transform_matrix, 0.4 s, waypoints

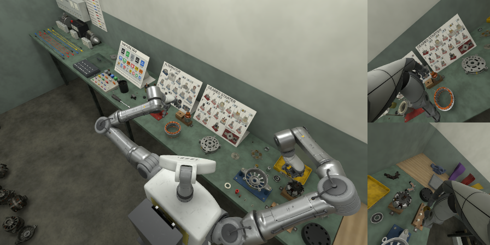R 553 -288 276, -5 -1 -100, 0 -100 1, 4, tips 17 37 122, 19 66 124, 7 49 69, -11 46 61. L 432 456 306, 0 0 -100, -100 0 0, 104, tips 9 10 133, 25 -112 135, 6 -113 135, -11 -113 131. Base. Camera -201 -210 1254, 49 43 -76, 67 -74 2
right matrix: 0.999 -0.005 -0.047 0.553 -0.005 -1.000 -0.006 -0.288 -0.047 0.006 -0.999 0.276; gripper: 0.004; thumb: 0.017 0.037 0.122; index: 0.019 0.066 0.124; middle: 0.007 0.049 0.069; ring: -0.011 0.046 0.061
left matrix: 0.001 -1.000 0.003 0.432 -1.000 -0.001 0.001 0.456 -0.001 -0.003 -1.000 0.306; gripper: 0.104; thumb: 0.009 0.010 0.133; index: 0.025 -0.112 0.135; middle: 0.006 -0.113 0.135; ring: -0.011 -0.113 0.131
base: 0.000 0.000 0.000

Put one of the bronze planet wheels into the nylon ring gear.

right matrix: 0.999 -0.005 -0.047 0.553 -0.005 -1.000 -0.008 -0.287 -0.047 0.008 -0.999 0.277; gripper: 0.000; thumb: 0.016 0.042 0.121; index: 0.019 0.061 0.122
left matrix: 0.001 -1.000 0.003 0.432 -1.000 -0.001 -0.001 0.457 0.001 -0.003 -1.000 0.305
base: 0.000 0.071 -0.001
